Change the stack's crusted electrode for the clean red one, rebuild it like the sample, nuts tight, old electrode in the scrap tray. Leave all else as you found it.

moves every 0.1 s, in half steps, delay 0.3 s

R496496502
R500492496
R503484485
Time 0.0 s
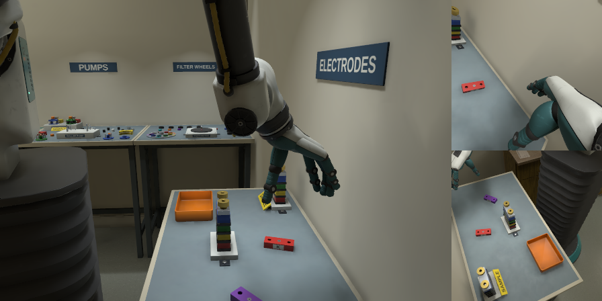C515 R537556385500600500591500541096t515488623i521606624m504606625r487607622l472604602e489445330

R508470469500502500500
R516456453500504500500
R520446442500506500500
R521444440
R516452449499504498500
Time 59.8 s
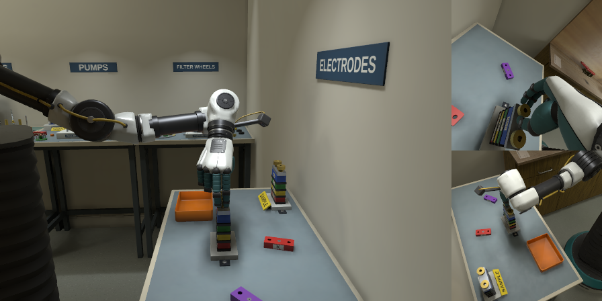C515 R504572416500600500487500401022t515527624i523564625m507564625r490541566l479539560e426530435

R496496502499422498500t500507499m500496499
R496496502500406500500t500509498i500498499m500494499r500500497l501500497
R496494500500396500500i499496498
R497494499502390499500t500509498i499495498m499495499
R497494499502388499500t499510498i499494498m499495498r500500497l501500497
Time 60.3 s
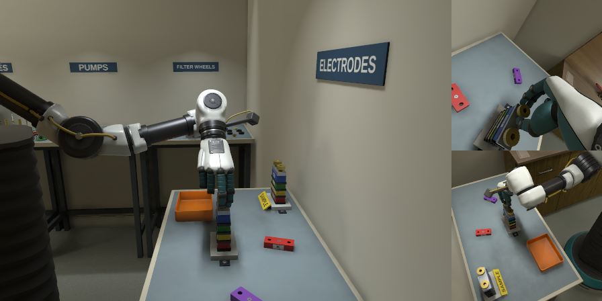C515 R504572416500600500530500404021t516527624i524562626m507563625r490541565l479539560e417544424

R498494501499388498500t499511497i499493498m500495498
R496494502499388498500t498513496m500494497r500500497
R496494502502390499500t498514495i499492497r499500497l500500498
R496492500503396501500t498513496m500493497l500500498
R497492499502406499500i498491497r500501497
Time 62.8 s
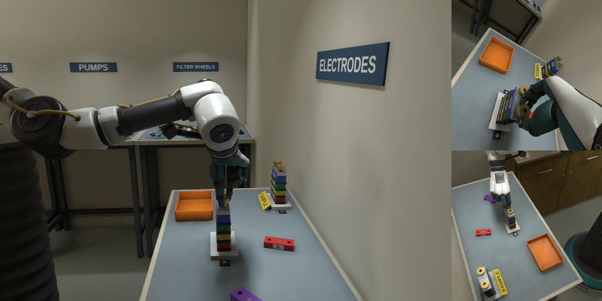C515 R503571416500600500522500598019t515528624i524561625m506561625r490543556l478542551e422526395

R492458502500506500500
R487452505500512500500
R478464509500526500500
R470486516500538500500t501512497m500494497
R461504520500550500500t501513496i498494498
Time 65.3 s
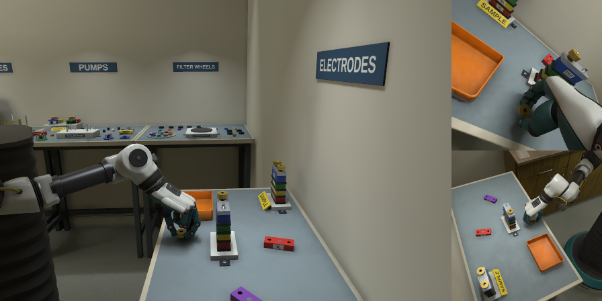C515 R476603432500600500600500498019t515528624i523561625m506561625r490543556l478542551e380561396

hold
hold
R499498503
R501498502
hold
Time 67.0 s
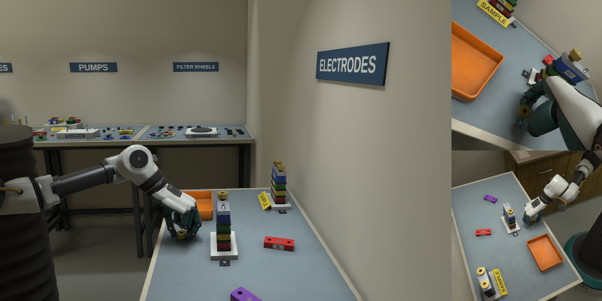C515 R477603432500600500600500498025t515524625i524564625m507564625r490543556l478542551e381561396

Rt500502500l501499505
Rr500500502
R500488500l501500504
R498474501r500500502l500500502
R498450501r500500502
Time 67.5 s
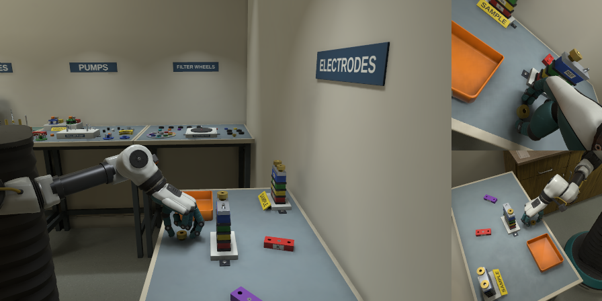C515 R477603432500600500600500498038t515520624i524573625m507573625r490540562l479539557e381561396

R499422503r500500502
R501400502500502500500r500500502
R501390502500504500500
R505400502500514500500
R513414500500526500500
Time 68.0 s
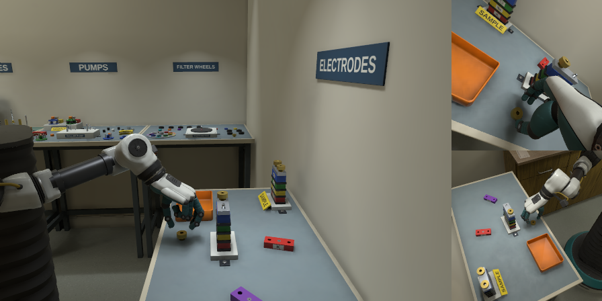C515 R477591432500600500600500498038t515520625i524573625m507573625r490540565l479539559e385557390

R524436499500542500500
R534456496500558500500
R539476498499570503500
R541488497498578501500
R541492497498580501500
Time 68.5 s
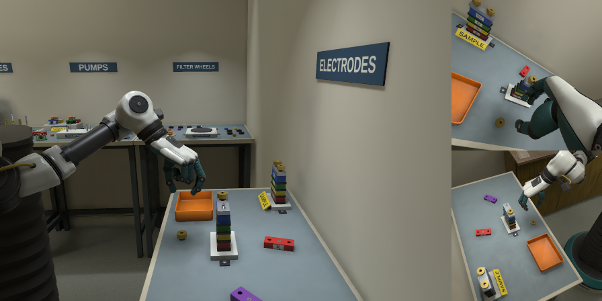C515 R481570431501600500597500475038t515520625i524573625m507573625r490540566l479539560e396555400

R542494494498580501500
R544494493500578500500
R542494494499580498500
R537492494497576499500
R534492496498568501500
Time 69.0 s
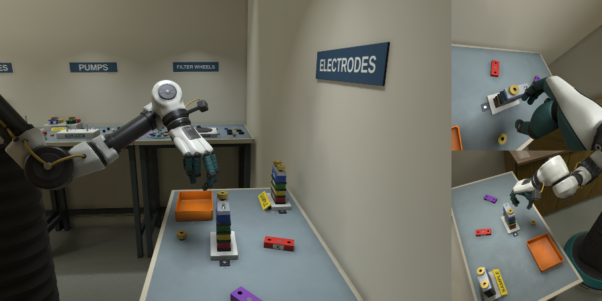C515 R492567430499600501559501419038t515520625i524573625m507573625r490540566l479539560e410551427

R530492493500560500500
R521494496499546498500
R512494496499530498500
R504496498500514500500
hold
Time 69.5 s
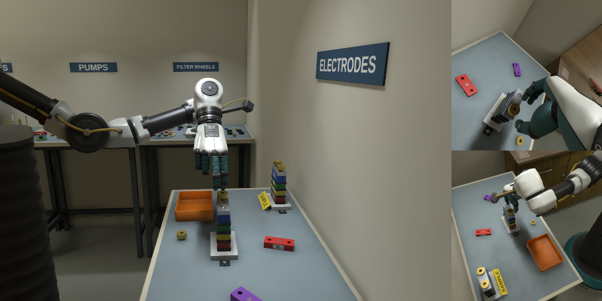C515 R501566429499600500506501400038t515520625i524573625m507573625r490540566l479539560e422536439

hold
hold
hold
hold
R494496501
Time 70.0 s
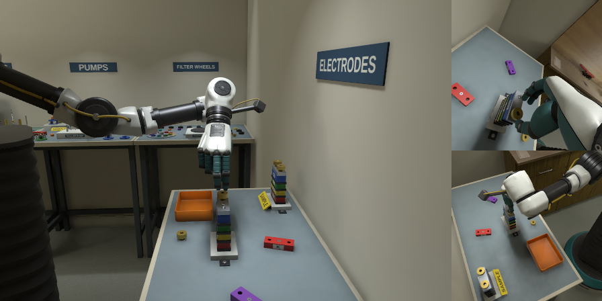C515 R503566428500600500492500400038t515520625i524573625m507573625r490540566l479539560e426529442

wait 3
Rt500502499
Rt500507499i500498500m500498500r500500499l500500499
Rt500501500i500500501m499500500r499500500l500501500
Rt500506500i500497500m500497500r500500499l500500499
Rt500499500i500499500m500500501r500500501l500500501
Rt500506499i500496499m500497500r500500499l500500499
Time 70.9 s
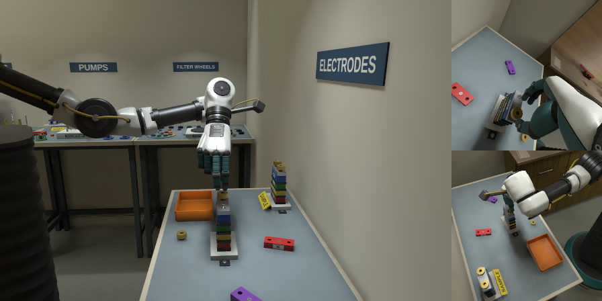C515 R503566428500600500492500400035t515523624i524573625m507573625r490540566l479539559e425530442

R496498500t500498500i500499500m500499500r500500501l500500501
R496506500
R497516499499500498500
R497526499
R496528500
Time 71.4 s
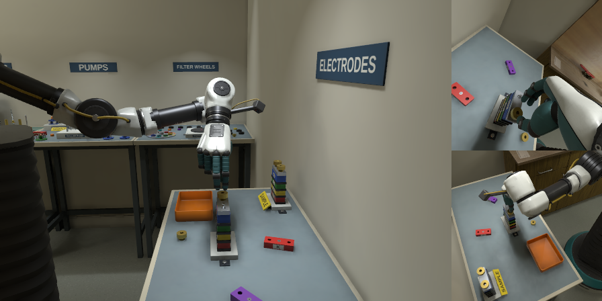C515 R503566428500600500492500400029t515526624i524570625m506570625r490540566l478539559e425530442

R496522500
R496512500
hold
R496498500
hold
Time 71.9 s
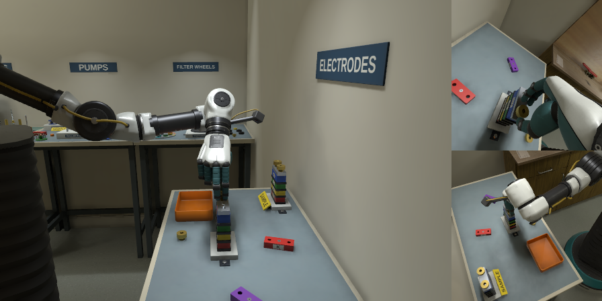C515 R503573428500600500492500400031t515524624i524570625m506570625r490540566l478539560e424531442

hold
R496496502500498500500t500504500i500495500m500495500
hold
R496496502500498500500i500495500m500495500
R498496501500498500500t500498500i500495500m500495500
R497496499500496500500t500498500i500495500m500495500
R497496499500492500500i500494500m500498500
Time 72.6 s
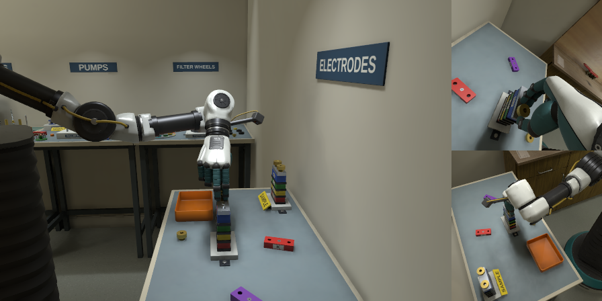C515 R503573428500600500493500400024t515527624i524565625m506565625r490540566l478539560e424532442

R496496500500472500500t500503500i500498499m500499499
R496496502500446500500t500509498i499497498m500497498r500500498l501500498
R496496502500418500500t501512498i499496498m500495498r500500497
R496496502500402500500t500509498m500496499l501501497
R496494500499392498500t500509498i499494499r500500497l501500497
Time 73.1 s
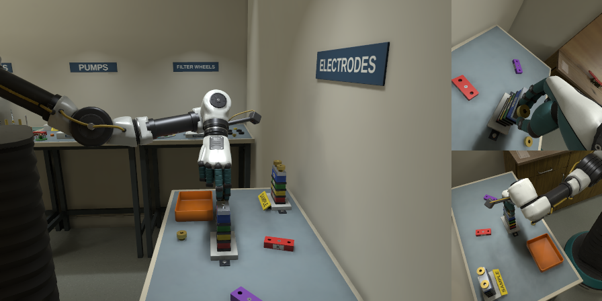C515 R503574428500600500514500401021t515526624i524562625m506562625r490540566l478539560e421538439

R497494499499390498500t499509498i499493498m500496498r500500497l501500497
R498496501500388500500t499511497m500495498r500500497l500500498
R496496502500388500500t498513496i499492497m499494497r500500497l500500498
R496494500502388499500r500500497l500500498
R496494500503388501500l500501498
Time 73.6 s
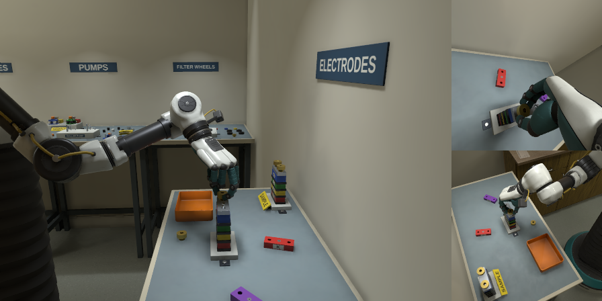C515 R503574428500600499582500443019t517528624i524562625m506562625r490540561l479539555e410551422

R496494500501394502500m500494498r500501498l500501498
R496494500502402499500
R497494499502408499500
R497494499503412501500t499511497m500493497r499501499l500501499
R499494498501414502500
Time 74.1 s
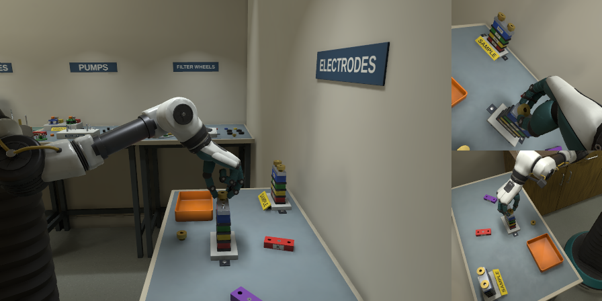C515 R503574428500600499590500544018t515529624i524562625m506562625r491541558l479540552e407542390

R498494496501416502500
R498496496500416500500r500501499
R496496497500426500500
R497494499500456500500
R497494499501484502500
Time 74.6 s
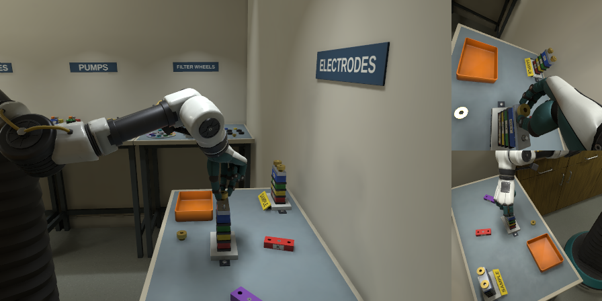C515 R503574428500600500541500591018t515529624i525562625m506562625r490542557l478541551e415534394

hold
hold
R496494497498504501500t499510497i498493498m500494498r500501500
R496494497498512501500t499505499i499497499m500497499
R496496497500538500500t500499500i500501500m500501500r500499500
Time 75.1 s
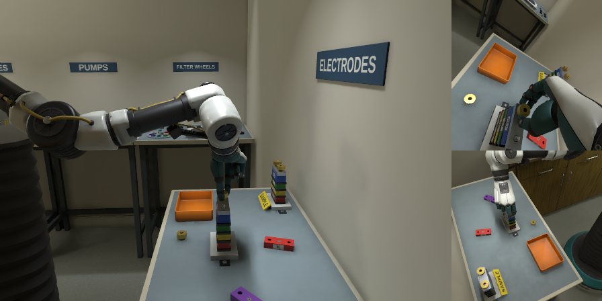C515 R503574428500600500514500599018t516529624i525562625m506562625r490542556l478541551e423529403

R496496497500566500500t500497500i500502500m500502500r500499500
R496494497500584500500t500497500i500503500m500503500
R497496499500588500500
R498496501500590500500t501500500
R497496504502590499500t500501500
